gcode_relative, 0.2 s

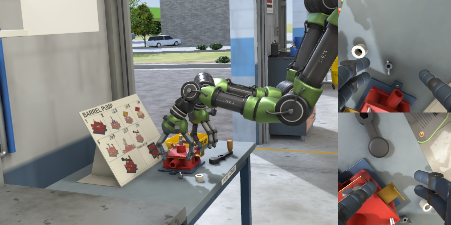R 538 -102 90, -19 15 -97, -70 67 24, 53, tips 0 -35 146, 12 36 147, -12 36 147. L 628 62 93, 0 0 -100, 99 14 0, 69, tips 0 44 145, 12 -43 147, -12 -42 146. Camera 405 1560 546, 16 -97 -19, -99 -15 -6

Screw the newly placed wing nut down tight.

T1 G91 G1 X-2.4 Y-1.8 Z0.1 A0.0 B0.0 C0.0 S61.9
T1 M100 (thumb) 0.0 -4.9 -0.7
T1 M100 (index) 0.0 1.8 0.0
T1 M100 (middle) 0.0 3.3 -0.5
T2 G91 G1 X-0.7 Y-3.2 Z-3.2 A0.0 B0.0 C0.0 S58.4
T2 M100 (thumb) 0.0 -8.1 0.1
T2 M100 (index) 0.0 7.9 0.3
T2 M100 (middle) 0.0 8.3 0.0
